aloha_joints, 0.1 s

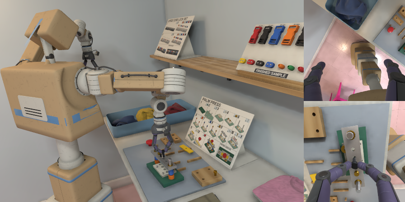R joints 91 76 -116 128 -70 -15 3, 235 -410 914, 0 0 -100, -73 68 0, 10, tips 0 -14 146, 0 13 146. L joints 139 12 -112 87 -84 48 -111, 377 159 1237, 0 0 -100, 0 -100 0, 126, tips 0 75 146, 0 -74 147. Torso joints 589. Base. Camera -624 -977 1497, 78 55 -30, 54 -83 -10
[2.427, 0.203, -1.951, 1.524, -1.466, 0.832, -1.941, 1.00, 0.000, 0.075, 0.146, 0.000, -0.074, 0.147, 1.592, 1.322, -2.017, 2.241, -1.220, -0.263, 0.050, 0.08, 0.000, -0.014, 0.146, 0.000, 0.013, 0.146, 0.589, 0.000, 0.000, 0.000]

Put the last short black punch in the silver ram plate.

[2.427, 0.202, -1.951, 1.523, -1.466, 0.832, -1.941, 1.00, 0.000, 0.075, 0.146, 0.000, -0.074, 0.147, 1.587, 1.320, -2.018, 2.235, -1.213, -0.266, 0.045, 0.00, 0.000, -0.002, 0.141, 0.000, -0.002, 0.140, 0.589, 0.000, 0.000, 0.000]
